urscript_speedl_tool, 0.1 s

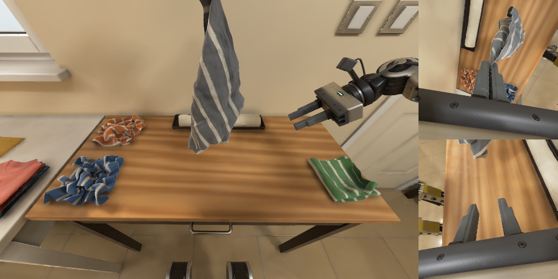R 246 262 330, -80 60 1, 1 0 100, 32. L -7 -3 327, 1 96 28, 0 28 -96, 2. Base. Head 0 46. Camera 1259, 0 72 70, 100 0 0

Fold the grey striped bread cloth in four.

speedl(in_tool([0.093, -0.001, 0.029, 0.00, 0.26, 0.00]), a=5) # right
rq_move(182) # right
speedl(in_tool([0.000, 0.000, 0.000, 0.00, 0.00, 0.00]), a=5) # left
rq_move(255) # left
set_base([0.000, 0.000, 0.00])
set_head([0.00, 0.00])
